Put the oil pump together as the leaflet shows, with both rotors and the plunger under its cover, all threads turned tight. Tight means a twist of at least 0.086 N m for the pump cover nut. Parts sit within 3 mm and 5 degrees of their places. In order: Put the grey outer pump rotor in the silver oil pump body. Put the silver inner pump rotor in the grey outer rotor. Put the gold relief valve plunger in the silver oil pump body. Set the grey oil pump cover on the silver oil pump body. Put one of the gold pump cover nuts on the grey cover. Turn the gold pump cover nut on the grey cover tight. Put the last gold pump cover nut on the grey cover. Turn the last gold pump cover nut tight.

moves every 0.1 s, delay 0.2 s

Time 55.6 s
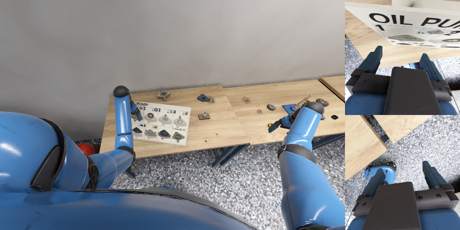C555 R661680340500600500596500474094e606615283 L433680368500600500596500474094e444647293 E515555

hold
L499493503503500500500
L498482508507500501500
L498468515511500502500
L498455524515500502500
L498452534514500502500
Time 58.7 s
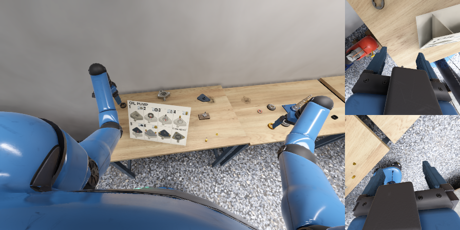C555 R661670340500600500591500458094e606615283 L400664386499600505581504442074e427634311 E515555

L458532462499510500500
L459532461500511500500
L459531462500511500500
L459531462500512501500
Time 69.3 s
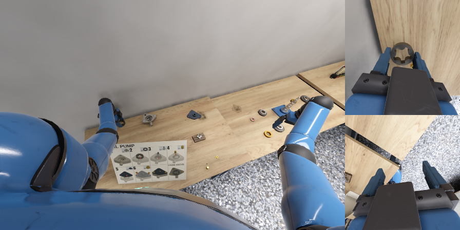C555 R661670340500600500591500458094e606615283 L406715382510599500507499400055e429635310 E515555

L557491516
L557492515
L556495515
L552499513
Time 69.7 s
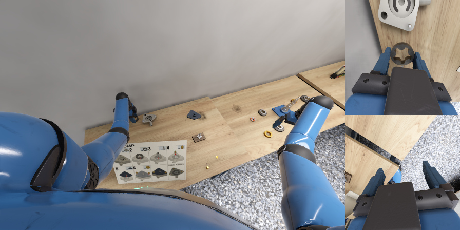C555 R661670340500600500591500458094e606615283 L432711389510600500507499400055e440635312 E515555

L539506510
L524513506
L511513502
L502508500
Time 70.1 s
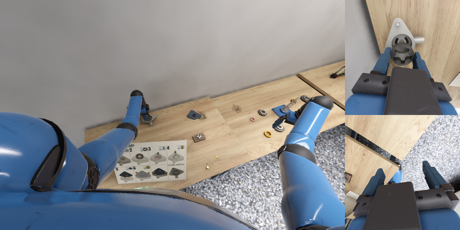C555 R661670340500600500591500458094e605615283 L449714394510599500507499400055e447632318 E515555

L499503500
L499500500
hold
hold
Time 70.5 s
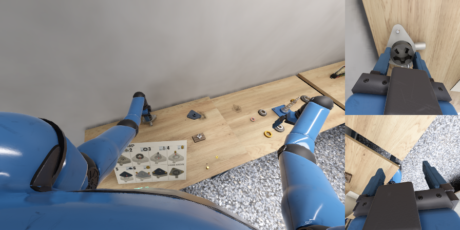C555 R661670340500600500591500458094e606615283 L450717394510599500507499400055e447630319 E515555

hold
L500500500
L501501501501500500500
L501501501
L500503500
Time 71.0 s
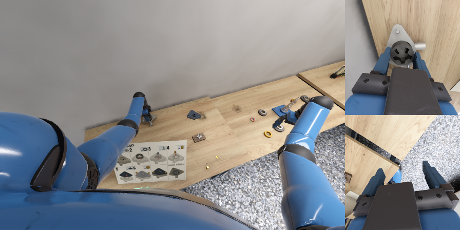C555 R661670340500600500591500458094e605615283 L450717394510599500507500400055e447630319 E515555

L500503500
L500504500
L500504500
L500503500
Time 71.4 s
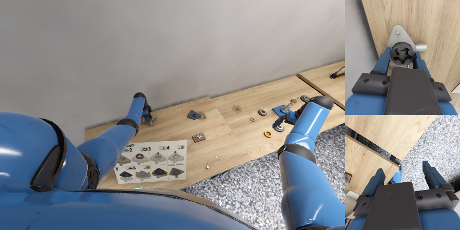C555 R661670340500600500591500458094e606615283 L451719395510599501507500400055e447629320 E515555

L500501500
hold
hold
L504499498
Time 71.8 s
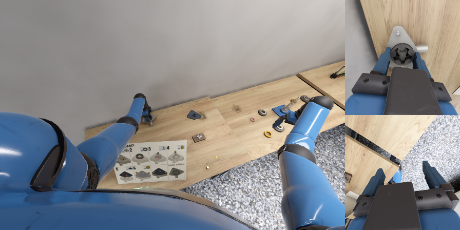C555 R661670340500600500591500458094e606615283 L451720395510599501507500400055e447628321 E515555

L509499497
L514499496
L518499496
L521500495
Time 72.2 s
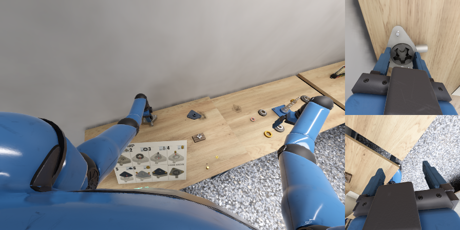C555 R661670340500600500591500458094e606615283 L454720394510600501508501400056e449630319 E515555

L523499494
L524499494
L523499494
L523499494
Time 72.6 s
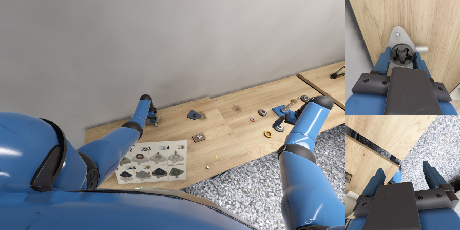C555 R661670340500600500591500458094e606615283 L463720392510600501508501400056e453633316 E515555

L523499494
L520499495
L518499495
L515499496
